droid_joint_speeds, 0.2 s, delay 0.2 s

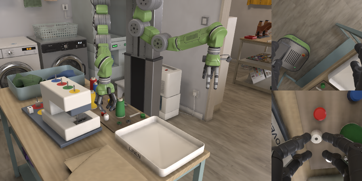R joints -49 28 14 48 145 109 30, 424 200 847, 0 0 -100, -96 28 0, 18, tips 19 -17 146, 18 17 147, -18 17 147, -18 -17 147. L joints 95 -23 78 58 119 149 -123, 47 587 998, 0 0 -100, 84 55 0, 126, tips 18 74 147, 18 -74 147, -18 -74 147, -18 74 147. Torso joints 799. Base. Camera 1152 1040 1422, -70 -60 -39, -66 75 1

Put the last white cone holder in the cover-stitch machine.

[0.00, 0.19, -0.26, -0.23, 0.19, -0.41, 0.19, 0.85, 0.000, 0.000, 0.000, 0.000, 0.000, 0.000, 0.000, 0.000, 0.000, 0.000, 0.000, 0.000, 0.00, 0.00, 0.00, 0.00, 0.00, 0.00, 0.00, 0.00, 0.000, 0.000, 0.000, 0.000, 0.000, 0.000, 0.000, 0.000, 0.000, 0.000, 0.000, 0.000, 0.000, 0.000, 0.000, 0.00]
